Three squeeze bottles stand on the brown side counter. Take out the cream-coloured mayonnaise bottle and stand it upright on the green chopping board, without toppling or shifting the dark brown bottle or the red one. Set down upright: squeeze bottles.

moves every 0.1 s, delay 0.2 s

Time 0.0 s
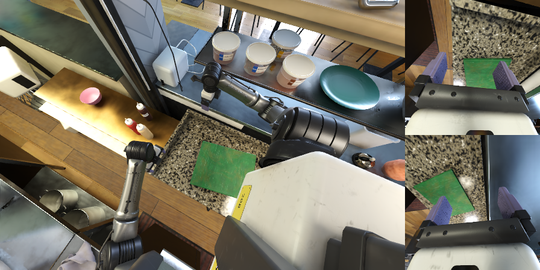C568 R514653360500600500545500589094e586636335 L448668284500600500545500589094e444631203

hold
B500500504
B500500515
B500500530
B500500545
B500500557
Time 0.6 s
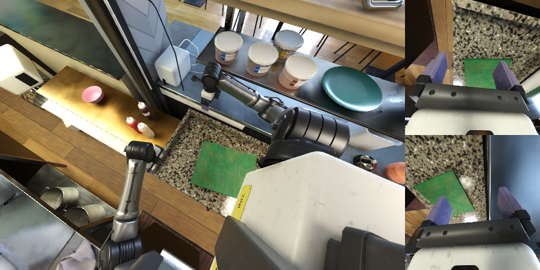C568 R514653360500600500545500589094e587636334 L448668284500600500545500589094e443631204

B500500567
B500500573
B500500576
B500500576
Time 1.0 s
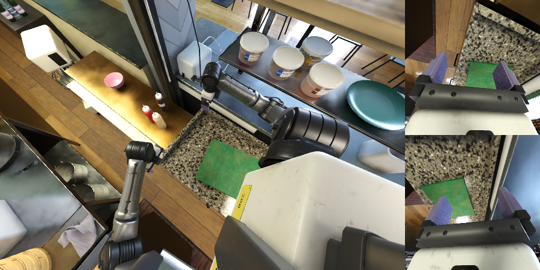C568 R514653360500600500545500589094e589636334 L448668284500600500545500589094e443631205

B500500572
B500500566
B500500556
B500500544
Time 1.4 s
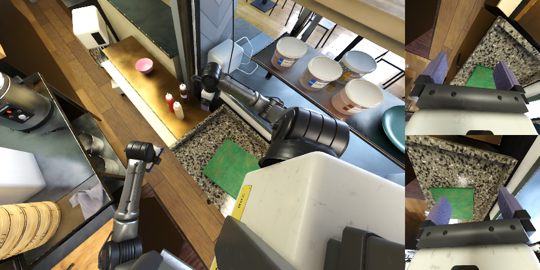C568 R514653360500600500545500589094e588636334 L448668284500600500545500589094e443631205

B500500530
B500500514
hold
hold
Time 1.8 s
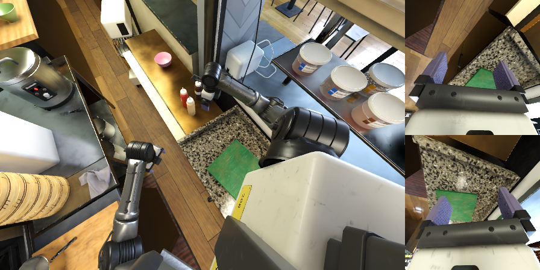C568 R514653360500600500545500589094e586636335 L448668284500600500545500589094e443631203

hold
hold
R484505502502504502500e494496508
R468512506503508504500e487492516
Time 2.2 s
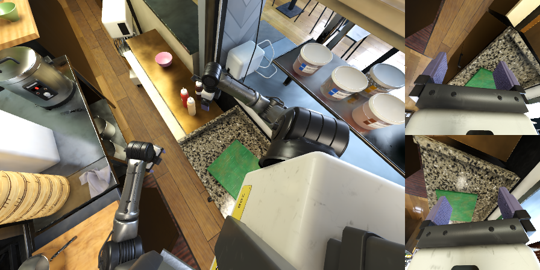C568 R514653360500600500545500589094e586636335 L448668284500600500545500589094e444631203

R458520513505511506500e483488520
R458527520506513507500e480494514
R464534527507514508500e478504503
R472538532506514508500
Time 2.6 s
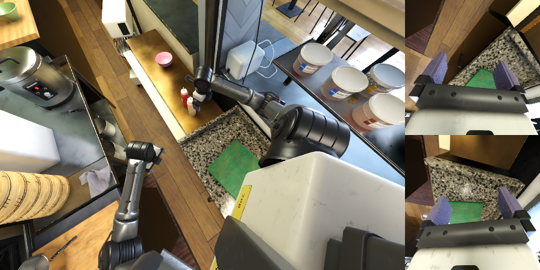C568 R501659363494600505555499583094e581634340 L448668284500600500545500589094e444631203

R485539538506514508500
R495538542507513508500
R505531539507512507500
R511524532505510506500
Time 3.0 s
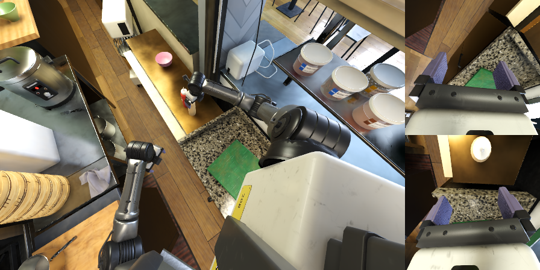C568 R491674377486598515571499571094e573636339 L448668284500600500545500589094e444631203

R509513519
hold
R500500501501500500500
hold
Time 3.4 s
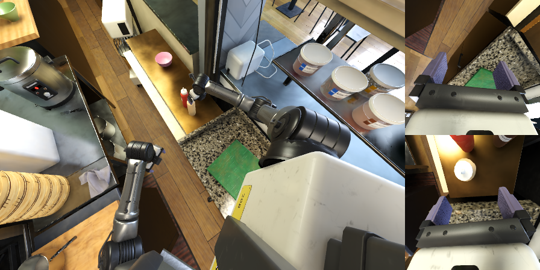C568 R494682388482596522578500562094e574638337 L448668284500600500545500589094e443631203

hold
R487506507500500500482
R474513514500500500464
R470525517
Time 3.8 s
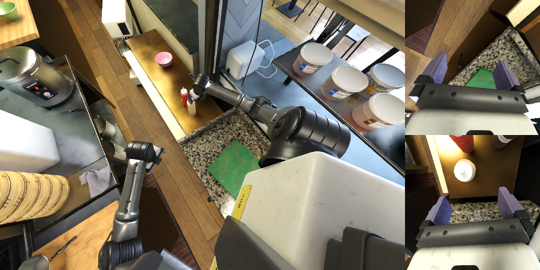C568 R494682388482596523578500562094e574638337 L448668284500600500545500589094e444631203

R478535516
R487536512
R493527508
R497515504
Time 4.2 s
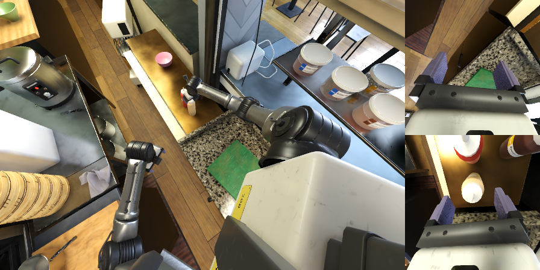C568 R483694395482596523578500562076e560639338 L448668284500600500545500589094e444631203

hold
hold
hold
R501500500500501500495
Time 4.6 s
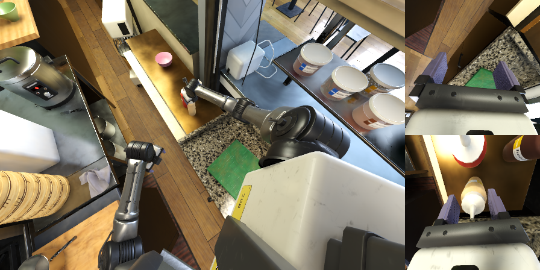C568 R482699396482596523578500562058e555640337 L448668284500600500545500589094e444631203

hold
R500500500
hold
R500500500500500500495
hold
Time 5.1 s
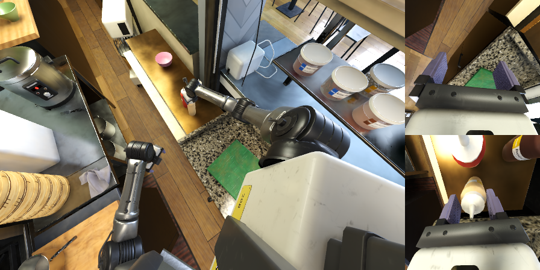C568 R482699396482596523579500562053e555640337 L448668284500600500545500589094e444631203

R500500500500500500495
hold
R500500500500500500495
hold
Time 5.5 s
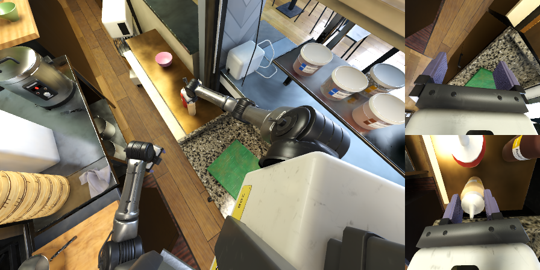C568 R482699396482596523579500562044e555640337 L448668284500600500545500589094e444631203

R500498500500500500495
R500489501
R500477501
R499463502
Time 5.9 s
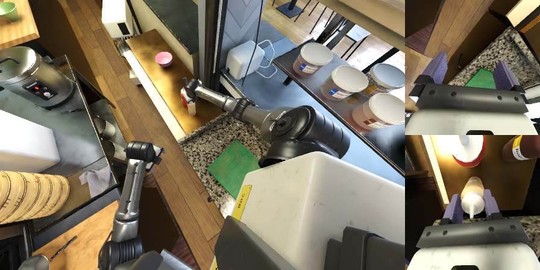C568 R482699396482596523579500562043e555640337 L448668284500600500545500589094e444631203

R499455500
R497450499
R495449498
R491450496
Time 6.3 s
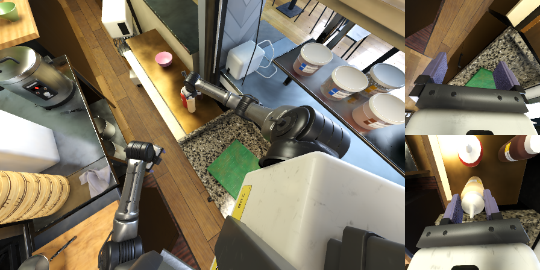C568 R482684396482596523579500562043e558638340 L448668284500600500545500589094e443631203

R487452493
R479458488500500501500
R472465483
R468477480
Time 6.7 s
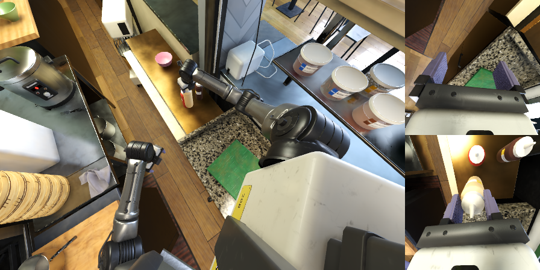C568 R478665393482596523579500562043e558634344 L448668284500600500545500589094e443631203

R470488481
R481496488
R493498496
hold
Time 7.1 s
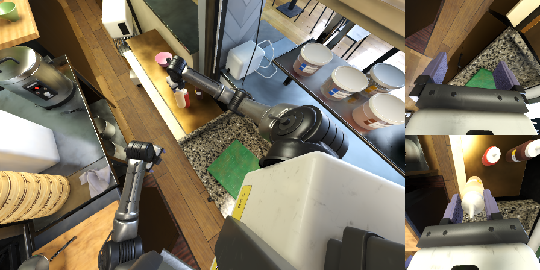C568 R466657386482596523579500562043e548633344 L448668284500600500545500589094e444631203

hold
hold
B497502499
B491505498
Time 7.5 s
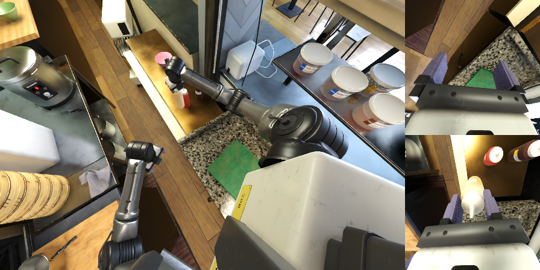C568 R466657385481596523579500562043e547633343 L448668284500600500545500589094e444631203

B483510497
B475514495
B468518494
B463521493
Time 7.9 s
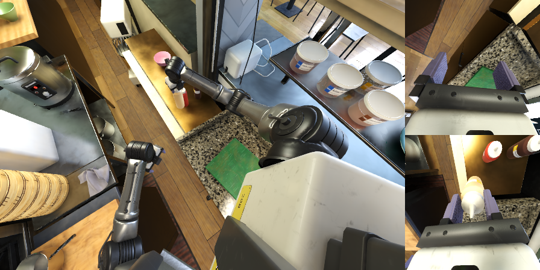C568 R466657385481596523579500562043e546633345 L448668284500600500545500589094e443631204

B457524492
B451526490
B446529489
B442531489
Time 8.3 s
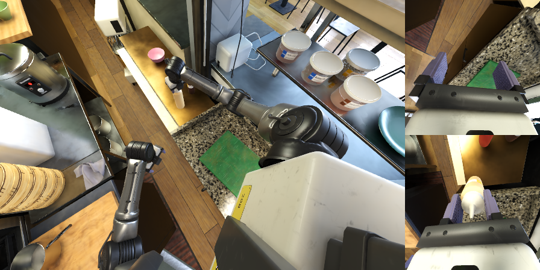C568 R466657385481596523579501562043e545633346 L447668284500600500545500589094e442631205

B439532488
B436533488
B434533487
B432533487
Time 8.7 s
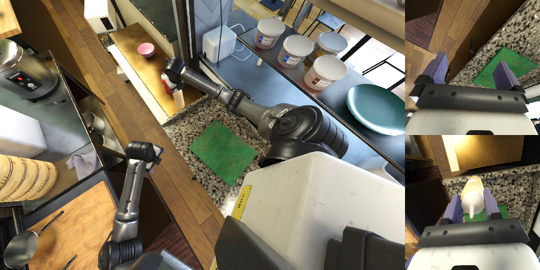C568 R466657385481596523579500562043e544633346 L448668284500600500545500589094e441631205

B432532487
B432532487
B434530488
B436528488
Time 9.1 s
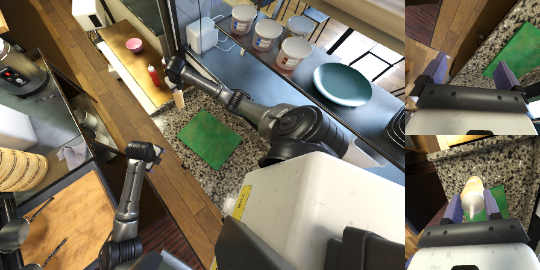C568 R466657385481596523579500562043e544633346 L448668284500600500545500589094e441631205

B439526489
B443524489
B448522490
B453519491
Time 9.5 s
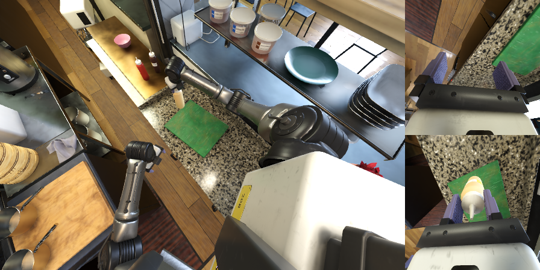C568 R466657385481596523579500562043e544633346 L448668284500600500545500589094e441631205

B459516493
B466513494
B473511495
B480508496
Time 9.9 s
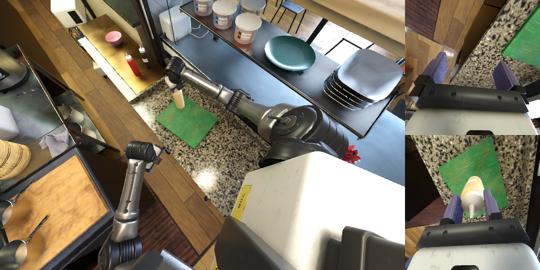C568 R466657385481596523579500562043e545633345 L448668284500600500545500589094e442631204

B488504498
hold
hold
hold
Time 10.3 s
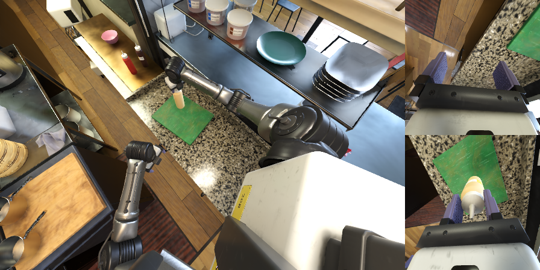C568 R466657385481596523579500562043e547633344 L448668284500600500545500589094e443631203

hold
hold
hold
R500516500
R500535500
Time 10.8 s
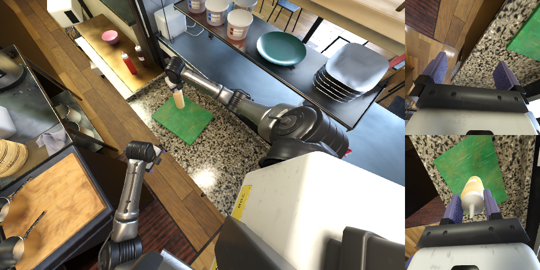C568 R466657385481596523579500562043e547633343 L448668284500600500545500589094e443631203

R501549499
R500549500
R500542500500499499500
R500530499
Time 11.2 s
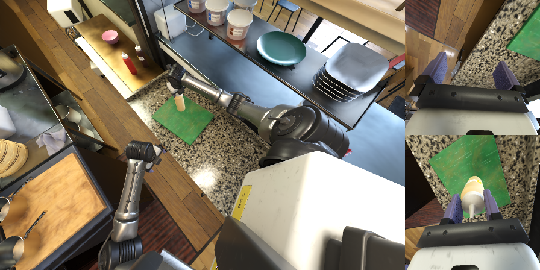C568 R466669385481595523579501562043e548636340 L448668284500600500545500589094e444631203

R501515500
hold
hold
hold
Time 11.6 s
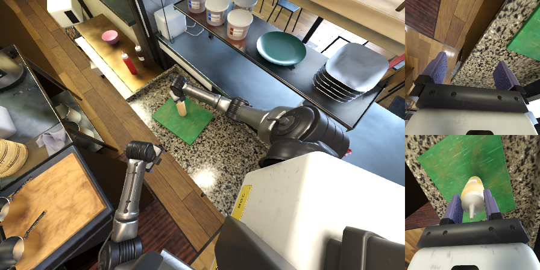C568 R466682385482596523578500562043e547639337 L448668284500600500545500589094e444631203

hold
hold
R499498501
hold
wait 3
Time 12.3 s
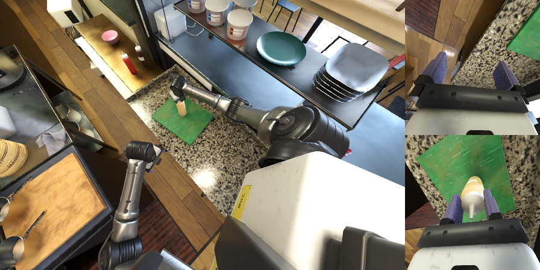C568 R466682386482596523578500562043e547639337 L448668284500600500545500589094e444631203

R500501500
R500503500
R500504500
R500504501
R500504500
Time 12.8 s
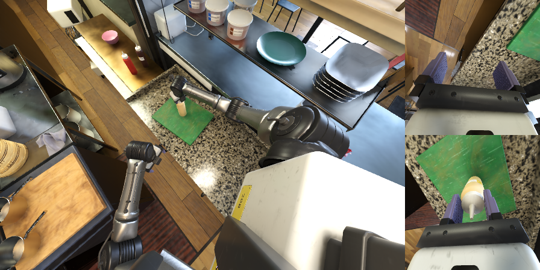C568 R466684385482596523578500562043e546639337 L448668284500600500545500589094e444631203

R500499500
hold
hold
hold
